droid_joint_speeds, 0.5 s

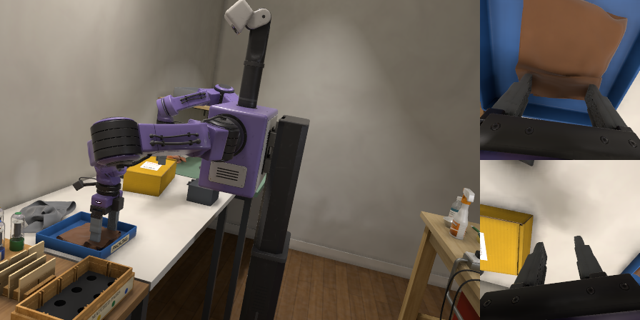R joints 116 56 65 131 -53 -94 68, 378 -170 181, 0 0 -100, -52 86 0, 44. L joints 95 63 59 127 -82 -80 -92, 376 226 36, 0 0 -100, -1 -100 0, 82. Torso joints 765. Base. Camera -146 1205 554, 15 -96 -22, -97 -19 17

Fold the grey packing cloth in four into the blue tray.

[0.00, 0.00, 0.00, 0.00, 0.00, 0.00, 0.00, 0.54, 0.30, -0.08, 0.06, -0.13, 0.44, -0.19, 0.54, 0.27, 0.000, 0.000, 0.000, 0.000]
